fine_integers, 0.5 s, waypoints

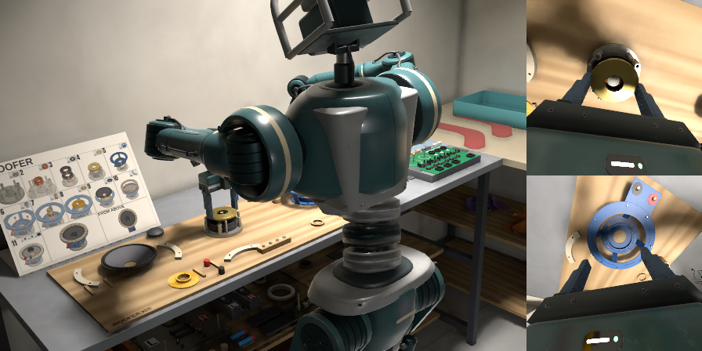R 518 -324 157, -1 0 -100, -80 -60 0, 89. L 513 -8 71, 0 0 -100, 0 -100 0, 76. Base. Camera -816 885 776, 73 -58 -36, -63 -77 -6
51751,-32384,15691,28103,-13985,-69,8917,51346,-813,7073,31397,-37,-16,7619,0,0,0

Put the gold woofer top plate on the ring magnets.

51736,-32398,15697,28104,-13987,-67,8917,51435,-637,5559,31405,-39,13,6621,-6,-1,0
